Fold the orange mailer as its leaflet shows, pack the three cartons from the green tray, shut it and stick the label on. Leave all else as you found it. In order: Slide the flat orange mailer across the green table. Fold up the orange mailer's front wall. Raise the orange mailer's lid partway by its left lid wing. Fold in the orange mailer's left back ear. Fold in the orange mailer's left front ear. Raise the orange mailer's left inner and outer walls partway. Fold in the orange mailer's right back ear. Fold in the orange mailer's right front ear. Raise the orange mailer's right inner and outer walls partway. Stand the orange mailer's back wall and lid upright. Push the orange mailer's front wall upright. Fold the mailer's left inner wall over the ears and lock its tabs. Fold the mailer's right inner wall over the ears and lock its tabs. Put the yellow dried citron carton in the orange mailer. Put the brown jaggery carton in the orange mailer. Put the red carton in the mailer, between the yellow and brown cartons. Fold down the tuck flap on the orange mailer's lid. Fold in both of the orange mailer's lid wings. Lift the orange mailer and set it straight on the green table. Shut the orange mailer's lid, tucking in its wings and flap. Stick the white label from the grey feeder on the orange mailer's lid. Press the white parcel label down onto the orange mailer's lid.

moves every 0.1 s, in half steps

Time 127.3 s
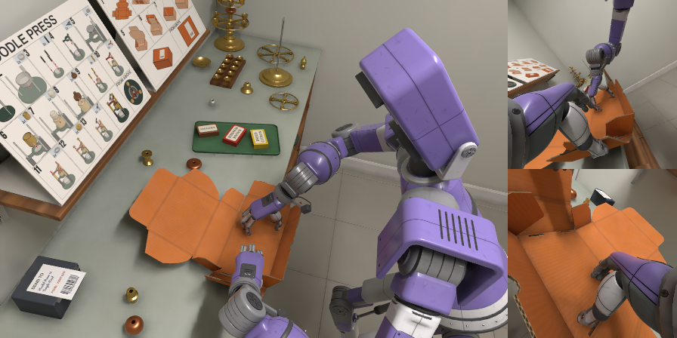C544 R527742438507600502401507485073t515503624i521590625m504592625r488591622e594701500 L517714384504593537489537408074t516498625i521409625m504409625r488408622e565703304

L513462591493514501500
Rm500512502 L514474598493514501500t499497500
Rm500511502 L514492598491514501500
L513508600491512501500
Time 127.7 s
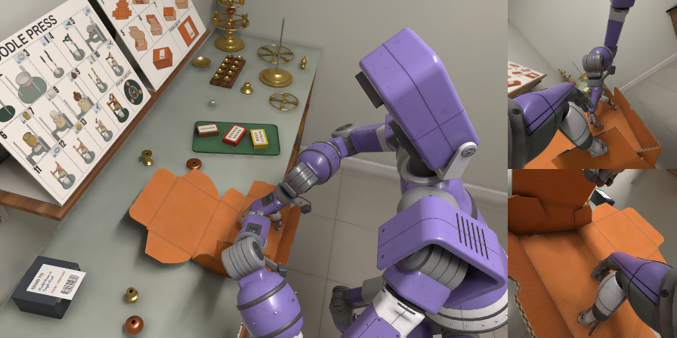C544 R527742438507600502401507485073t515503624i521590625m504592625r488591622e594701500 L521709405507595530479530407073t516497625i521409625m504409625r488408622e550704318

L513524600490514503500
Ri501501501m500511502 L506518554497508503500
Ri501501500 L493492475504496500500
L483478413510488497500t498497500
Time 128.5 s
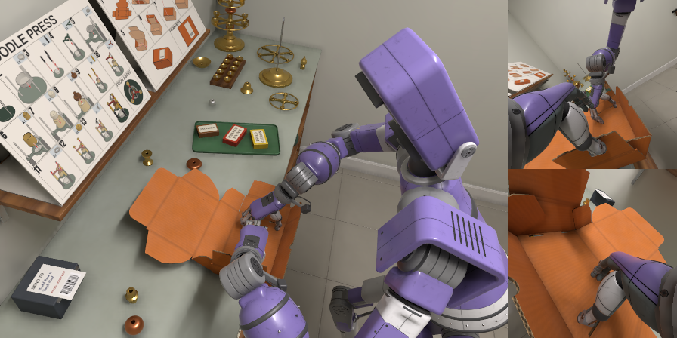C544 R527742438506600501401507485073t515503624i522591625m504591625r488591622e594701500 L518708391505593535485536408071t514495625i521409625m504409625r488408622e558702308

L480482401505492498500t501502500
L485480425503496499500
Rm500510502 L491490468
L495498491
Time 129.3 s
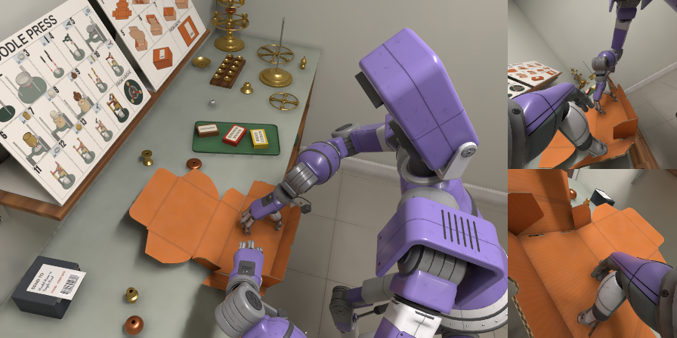C544 R527742438506600502401507485073t515503624i521591625m504591625r488591622e594701500 L516705377504593536493536407073t515497625i521409625m504409625r488408622e564697299

L502512538485468494500
L502512538485468494500
L502512538485470494500
L502512538485470494500
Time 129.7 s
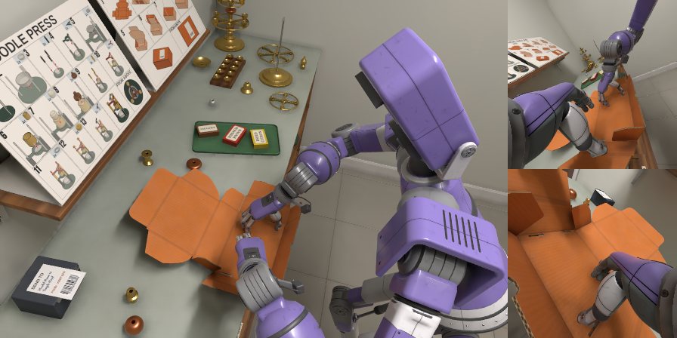C544 R527742438506600502401507485073t515503624i521591625m504591625r488591622e594701500 L517707385501597525517525405073t515497625i521409625m504409625r488408622e562697300

Rm499510502 L502514538485468494500
L500514537485470494500
L500512537485470494500
L500512537485470494500
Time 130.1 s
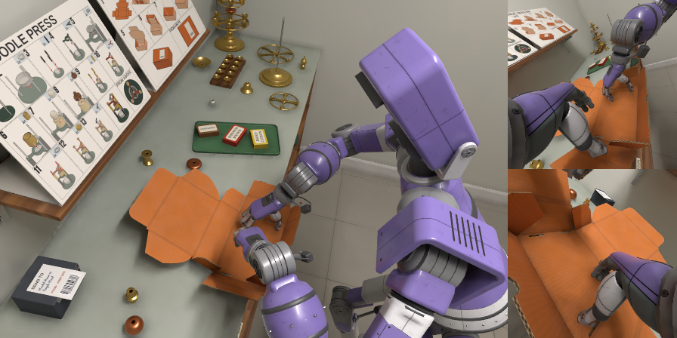C544 R527742437506600501401507485073t515503624i521591625m504591625r488591622e594701500 L517710393501599514540512409073t515497625i521409625m504409625r488408622e556699306

Rm500510502 L502512538483470493500
L500514537483470493500
L500516537485468494500
L501520535485470494500
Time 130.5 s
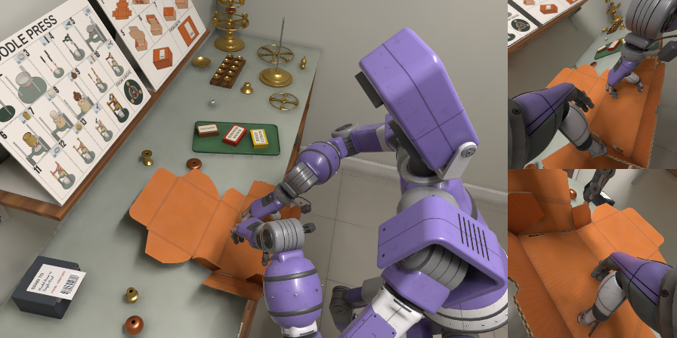C544 R527742438506600501401507485073t515503624i521591625m504591625r488591622e594701500 L518713400504600502560499420073t515497625i521409625m504409625r488408622e549704319

L500532537485470494500
L499550534486472497500
L500572522491484496500
R505518504 L499588508496494499500
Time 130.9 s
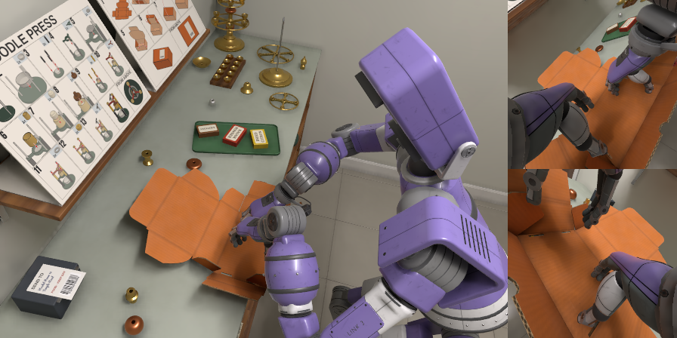C544 R527742438506600501401507485073t515503624i521591625m504591625r488591622e594701500 L519724407508599493574490434073t515497625i521409625m504409625r488408622e548709329

R499486513 L500590500
R490454526500504489500 L500584500
R477448540499508491500m500499499 L500568500
R474466548499510491500m500492498 L501550498
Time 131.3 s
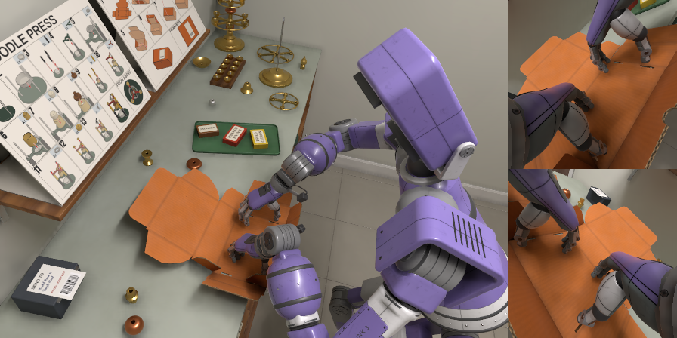C544 R525735443511599501401512488077t515503624i521591625m504599627r488591622e592697503 L519742407508599493575489434073t515497625i521409625m504409625r488408622e556713326

R472478553501512492500m500492498 L501528498
R470486557501512492500m500495499 Li500498500
R467488560501512492500 Li500497500m500497501
R467486560501512492500
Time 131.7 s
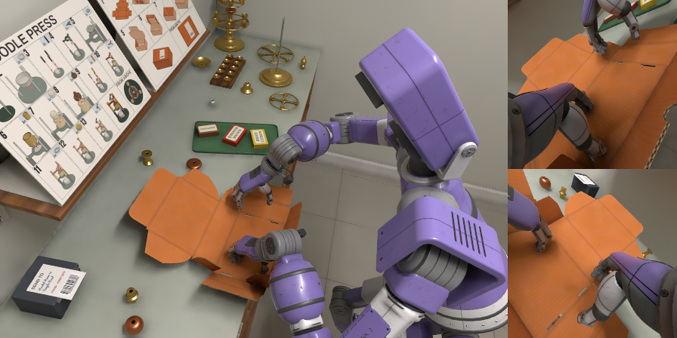C544 R519731455518598500402518497073t515503624i521591625m504591625r488591622e590692505 L518743407505600496575494434070t515497625i521412625m504412625r488408622e558713324

R468484558499512491500e488474513 Lm500496501
R468484558499512493500 Li500496500
R470488557500512494500 Lm500495502
R472490560502512494500 Li500495501
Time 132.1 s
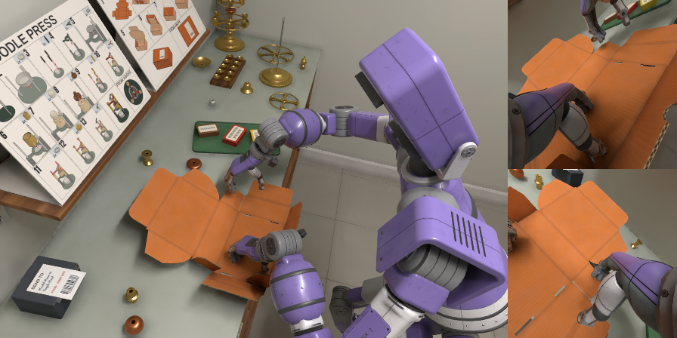C544 R513727468523597498403523506073t515503624i521591625m504591625r488591622e588687508 L518743407504600496575494434071t515497625i521411625m504411625r488408622e558713324

R477498562501510496500
R486508561501506496500 Li500494500m501494501
R492524551
R498540536 Lm501494501
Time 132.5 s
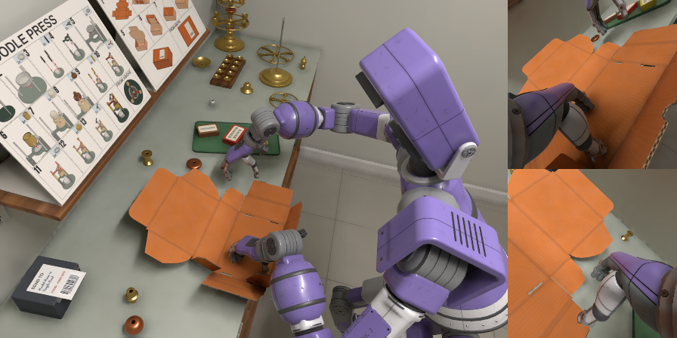C544 R510729480526597497404526511073t515503624i521591625m504591625r488591622e589686509 L519742407504600496575494434071t515497625i521411626m504411625r488408622e558713324

R500554511500500500500 L501524498i500494499m501493501
R498556484 Li499493499
R497540460
R499518448499498502500
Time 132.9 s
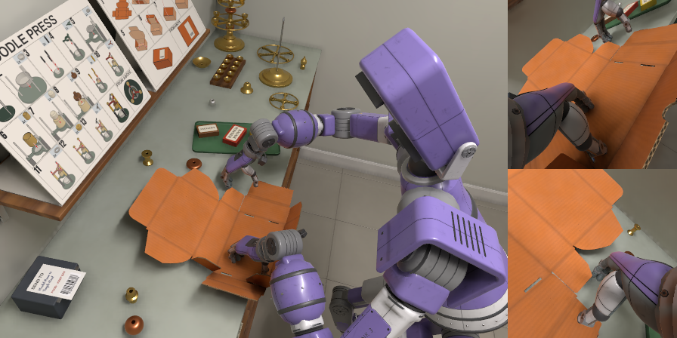C544 R510739478526597497404526511073t515503624i521591625m504591625r488591622e590690507 L519743407504600496575494434071t515497625i521411625m504411625r488408622e558713324

R511482461501486509500 Li499492499m500492501
R526458478501476513500i501499500
R526454478500470517500
R517458468499468519500i501498500 Lm501491501
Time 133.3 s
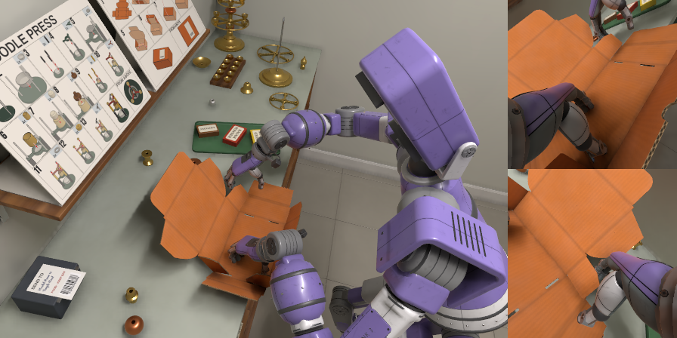C544 R514732471516599501401516496074t515503624i520592625m504591625r488591622e595688510 L519743407504600496575494434072t515497625i521410625m504410625r488408622e558713324

R504474458497470518500e513490510
R492486449495468517500i501498501e504498501 Li500493500
R480504449495468517500i502499501e497510492
R472522452493468517500 Lm502492502
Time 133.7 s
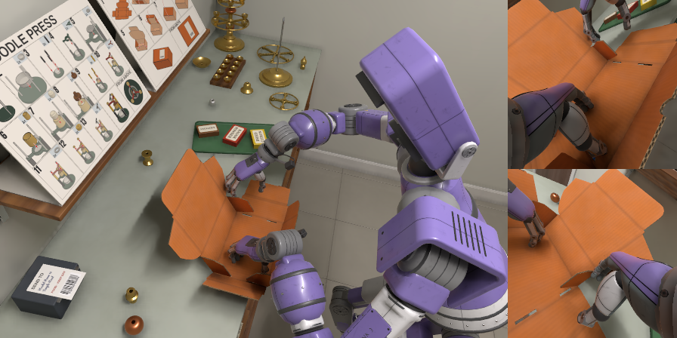C544 R513728461502600501404502473072t515503624i520588626m504591625r488591622e596688510 L519742407504600496575494434074t515497625i520409626m504408625r488408622e558713324

R466538462493470517500i502502500 Li500493499
R466540478494476515500 Lm501495502
R491502496499494504500i501503499 Li500497499m501497502
R519454516504516491500 Li500504500m500497502
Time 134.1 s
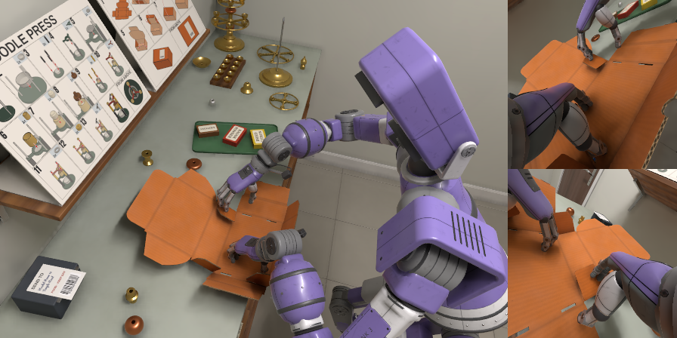C544 R508733455493600497409493459072t515503624i522589626m504591625r488591622e595691508 L518743407504600496575495434077t515497625i521402625m505407624r488408622e558713324

R534436533505526487500i500502499 Li500506501
R540442546504524484500i499501500 Li500505501m500497503
R541448558503520486500 Li501504501m500498503
R543462558502514490500 Li501505500
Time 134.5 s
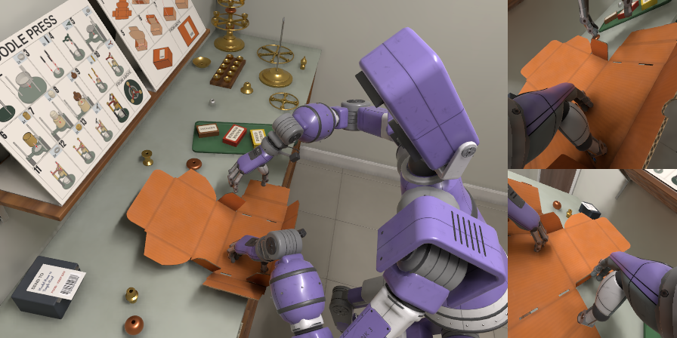C544 R517720465503600501403503475073t515503624i522591625m504591625r488591622e599684514 L518743407504600496575495434075t515497625i521406625m504408625r488408622e558713325

R548494537498496499500i499499500 Li501505500m500498503
R551528508496478509500
R553542498495470513500
R553546496493468512500 Lm500499503
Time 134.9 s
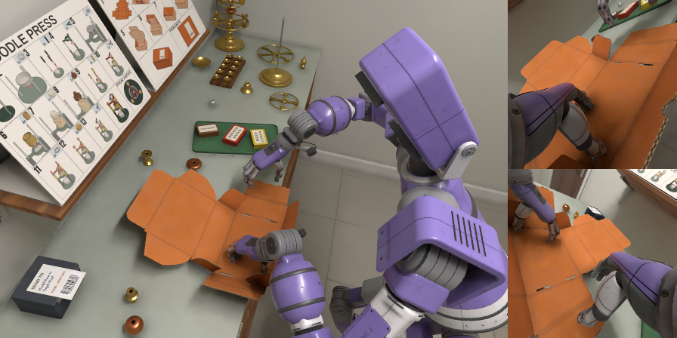C544 R528723469498600499407498463073t515503624i521591625m504591625r488591622e614677519 L518743407503600496575495434073t515497625i521411625m504408625r488408622e558713325

R553546496493470512500 Li499500500
R557546493495472513500 Li500499500
R565542483496478509500 Li500498500
R570540470496484505500 Lm500500503
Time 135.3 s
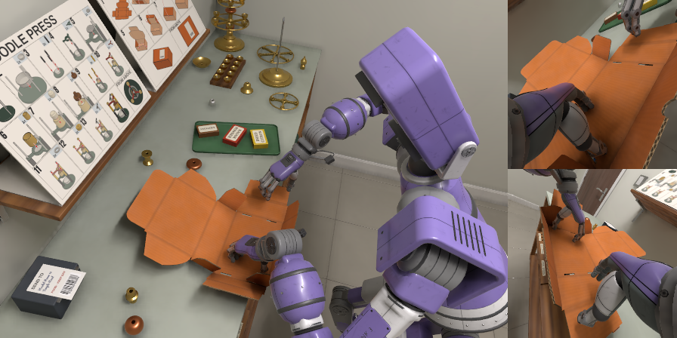C544 R541733466490599494417488445073t515503624i521591625m504591625r488591622e626670522 L518742407503600496575495434073t515497625i521410625m504408625r488408622e558713325

R566532460
R555522449
R520502441500500500500
R486486438e475554488
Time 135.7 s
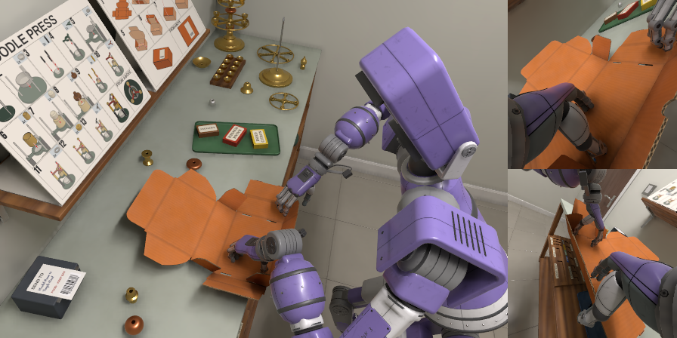C544 R552737455489599492419486443073t515503624i521591625m504591625r488591622e630671521 L518742407503600496575495434074t515497625i521409625m504408625r488408622e558713325

R479486461 Lm500501502
hold
Lm499501502
hold
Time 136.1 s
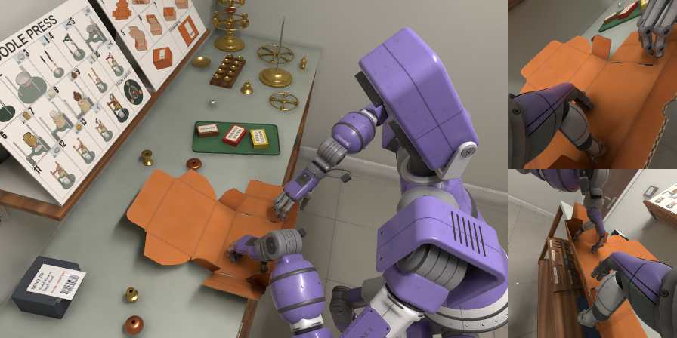C544 R550735450489599493419486443073t515503624i521591625m504591625r488591622e627676520 L518742408503600496575495434074t515497625i521409625m504408625r488408622e558713325

hold
Lm500502502
R498502499
R497504501
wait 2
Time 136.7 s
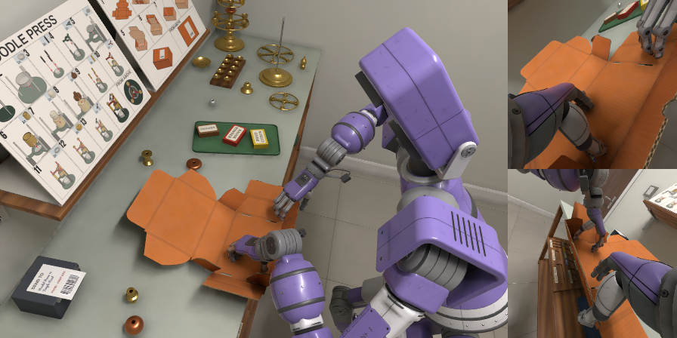C544 R550736451489599493419486443073t515503624i521591625m504591625r488591622e627676520 L518743408503600496575495434073t515497625i521409625m504408625r488408622e558713325

R498500499
Lm500503503
R483494504500496500500
R456480512502488501500
R437470507504484500500
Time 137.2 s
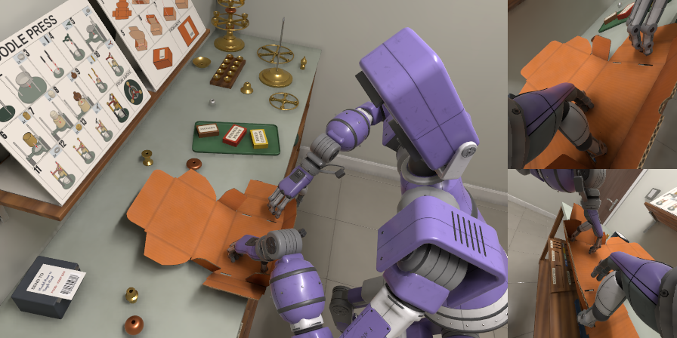C544 R544733452489599493423487438073t515503624i521591625m504591625r488591622e624677520 L518742408503600496575495434073t515497625i521409625m504408625r488408622e558713325

R434466486506486500500
R442470462507486503500t500500501
R452478444509486504500t500502501
R469492432507488503500
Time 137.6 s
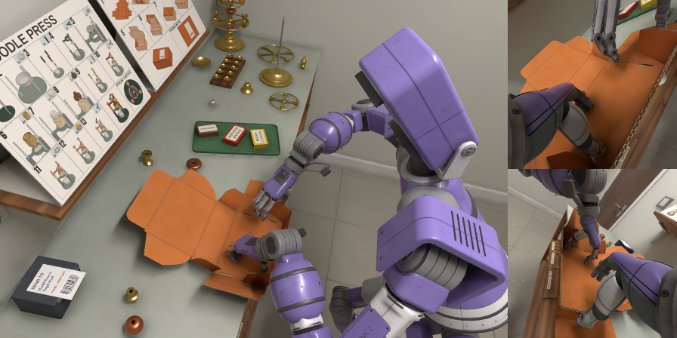C544 R532727443488599498430490429076t515500624i521591625m504591625r488591622e609686515 L518742408503600496575495434073t515497625i521409625m504409625r488408622e558713325

R488504424507488503500 Lm501503502
R507516425507488503500t501504500
R524526430506488502500t501505500
R518512466
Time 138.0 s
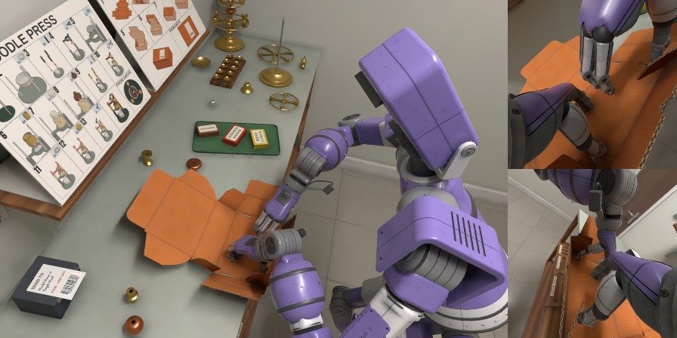C544 R535731428486599501437492423072t514504624i521591625m504591625r488591622e599695507 L518742408503600496575495434073t515497625i521409625m504409625r488408622e558713325

R490478520498504499500 Lm500503502
R474454559494510498500
R485452574493512497500t501500500 Lm500504502
R500458584494510498500t500498500
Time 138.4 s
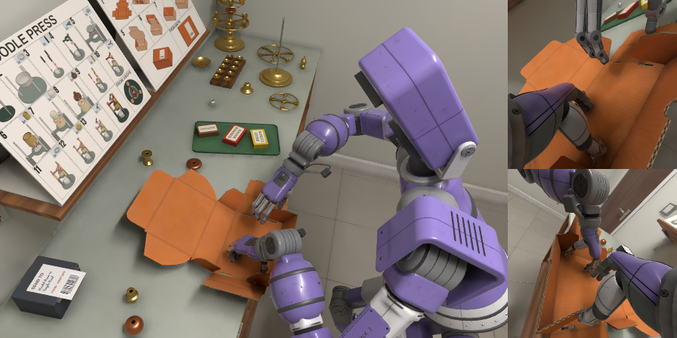C544 R532721441487599498431490428071t515505624i521591625m504591625r488591622e602688512 L518743408503600496575495434073t515497625i521409625m504409625r488408622e558713325

R512470587496508499500
R519486581491502501500
R521504571482492508500 Lm500504502
R521512565478486513500
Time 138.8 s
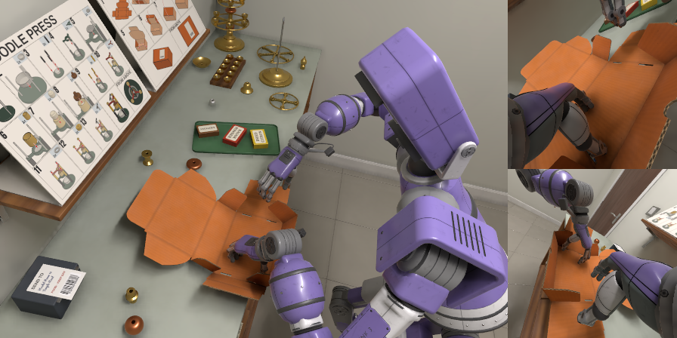C544 R536719457484598489434481428073t515503624i521591625m504591625r488591622e618674521 L518743408503600496575495434073t515497625i521409625m504409625r488408622e558713325

R519516564477486514500
R518516563477488514500e550464505
R517518561477488514500e539488499
R517522559477486514500e526504495
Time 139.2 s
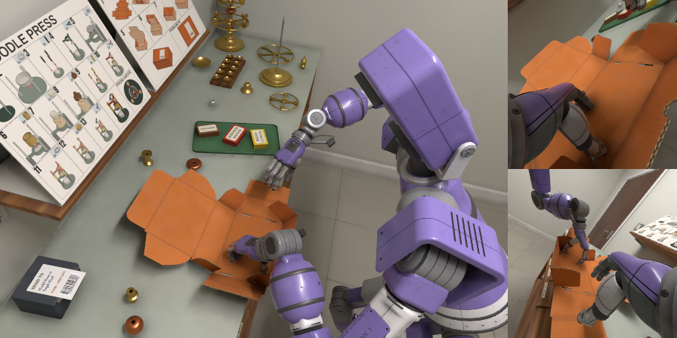C544 R540723470476592470444461427073t515503624i521591625m504591625r488591622e630665522 L518743408503600496575495434073t515497625i521409625m504409625r488408622e558713325

R518532563480488513500e516522492 Li499500500
R517548561483490510500e512542487
R514566551489494506500e504554484
R506578533e494558483 Lm500505503
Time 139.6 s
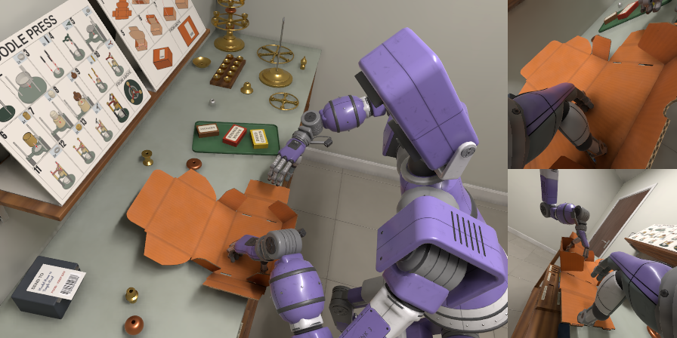C544 R544734482471586459451450429073t515503624i521591625m504591625r488591622e633673520 L518743408503600496575495434073t515497625i520409625m504409625r488408622e558713325

R497584507
R489566485503498499500
R489512474503496497500 Li501500500
R492460473505494498500
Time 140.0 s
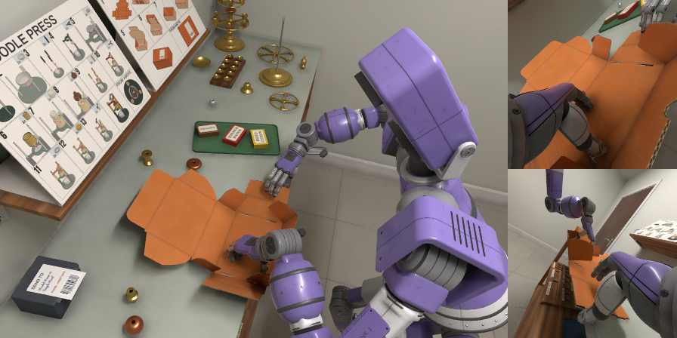C544 R542742479473587459452451427073t515503624i521591625m504591625r488591622e630683517 L518742408503600496575495434073t515497625i521409625m504409625r488408622e558713325

R495434476506492496500 Lm500504502
R495428474506492496500
R493428465506490496500
R488432456506488496500
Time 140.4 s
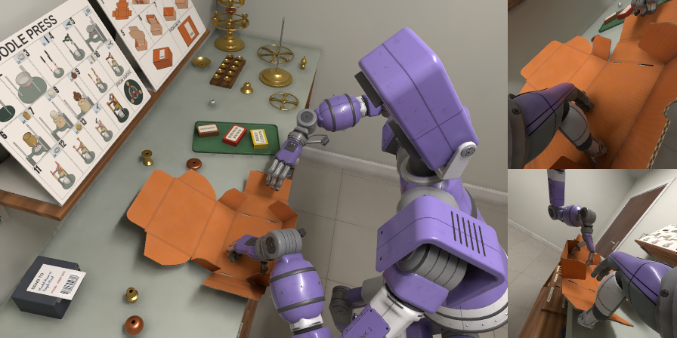C544 R541727473478590462456456421075t514501624i521591625m504591625r488591622e629674520 L518742408503600496575495434073t515497625i521409625m504409625r488408622e558713325

R482436448506488496500t502503500
R477438439506490496500t502504501
R472444430508490497500e449510499
R469450423508488497500t501504501
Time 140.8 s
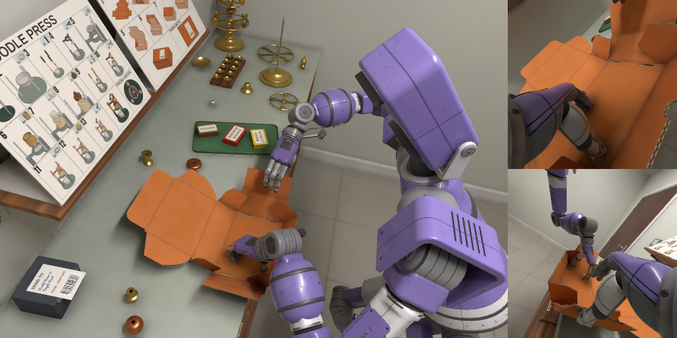C544 R536714459484593466462463415074t516502625i521591625m504591625r488591622e621674521 L518742408503600496575495434073t515497625i521409625m504409625r488408622e558713325

R466460417509486495500t500504500
R464470412509486495500t499503500
R460486406508488497500
R460502402508488497500
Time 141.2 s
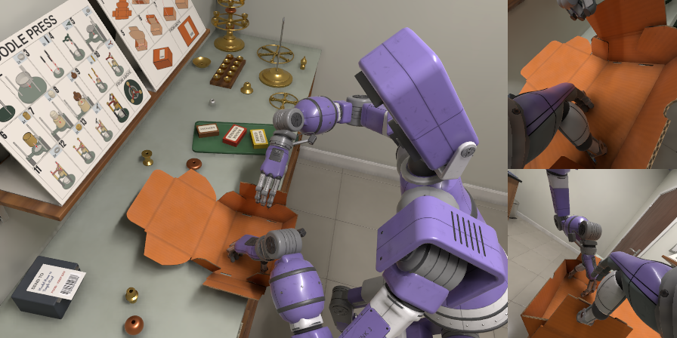C544 R529709439491595471470470409072t516504625i521591625m504591625r488591622e602682516 L518742408503600496575495434073t515497625i521409625m504409625r488408622e558713325

R460520406510486497500t498502500
R471522432507490499500
R499500502499500502500t498502500
R526478569492510503500t498502500e570472546 Lm500504502
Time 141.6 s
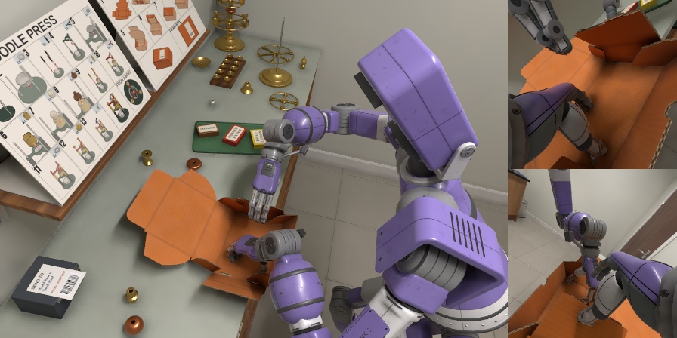C544 R526710433492596474473473408072t515504624i521591625m504591625r488591622e590687509 L518742408503600496575495434073t515497625i521409625m504409625r488408622e558713325

R538480597488514504500e600460556
R539490602488514504500
R538500599490514503500
R536498599493512501500t501499500
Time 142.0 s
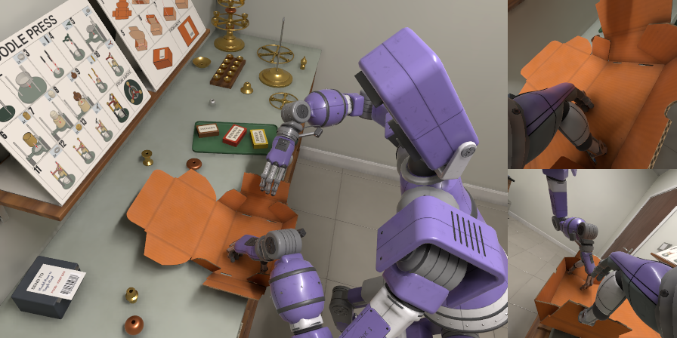C544 R535708454486594467464465413072t514504624i521591625m504591625r488591622e612677519 L518742408503600496575495434073t515497625i521409625m504409625r488408622e558713325

R533486593495508502500
R516476578495506502500 L505518498493496491500
R465480538 L503502514495484491500
R431488506 L499492534496474494500m500504501
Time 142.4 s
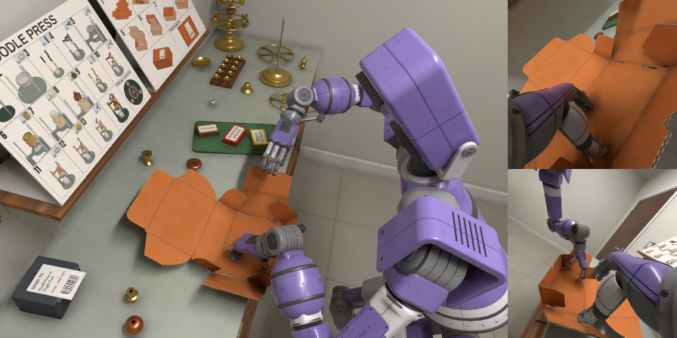C544 R533704467484592465462461416072t515504624i521591625m504591625r488591622e620671522 L518742410505600495580493440071t515497625i521409625m504412627r488408622e558714327

R451496493 L496494552501468498500
R484498496 L492496562501466503500m500499499
L488500562502468505500m500497499
L474504559502472505500m500497499
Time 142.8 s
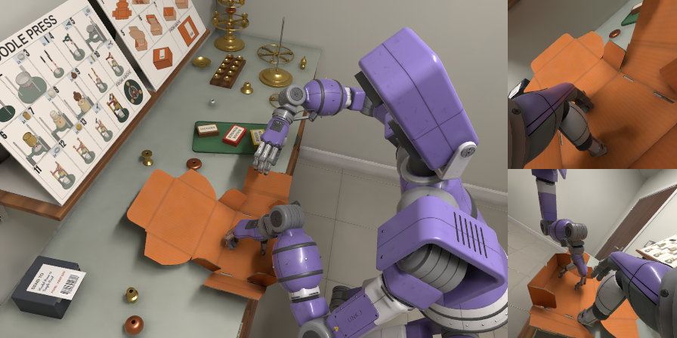C544 R529703466484592465462462416072t515504624i521591625m504591625r488591622e614675520 L516742423504600498592496461072t515497625i521409625m504411626r488408622e558718344

L449508542501484503500
L431506526m500499500
L426502518e461478521
R487506499504500500500t500504500i500495500m500496500r500496500e486500498 L447500509
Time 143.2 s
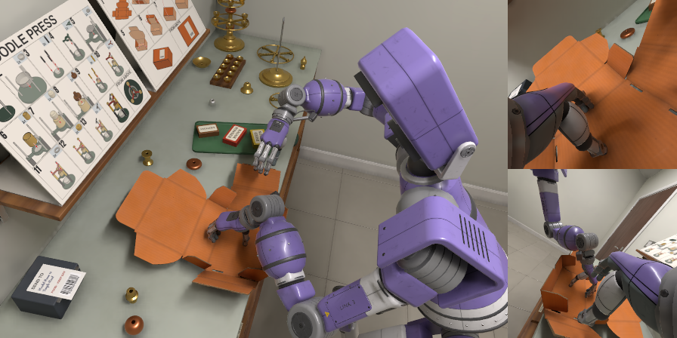C544 R529703466484593466462462416072t515504624i521590625m504591625r488591622e614675520 L501742429503600498594496465072t515497625i521410625m504410625r488408622e552716354

R451524498514496502500t500509500i500489500m500490500r500491500e447518487 L493498491502502501500
R417538492522494505500t500512500i500487500m500488500r500488500e412532473 L532498468501504503500m500499500
R404544487526492506500t500511500i500487500m500488500r500488500 L533500444502506505500
R403544489529492508500t500510500i500490500m500488500r500488500 L518506438502506505500
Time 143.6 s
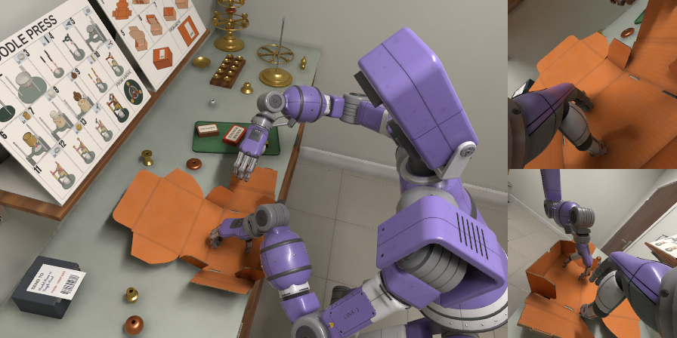C544 R511712465483596480467475409044t515517624i521574625m504576625r488577622e598680515 L505742420501600499593499462073t515497625i521409625m504409625r488408622e554716346

R405546490529494508500t500508500i500495500m500495500r500495500 L509520456501504503500
R417540492526494506500t500503500i500497500m500496500r500496500 L502526479
R451522498t500503500m500498500r500498500 L502522490
R485506500506500502500t501503499i500497500
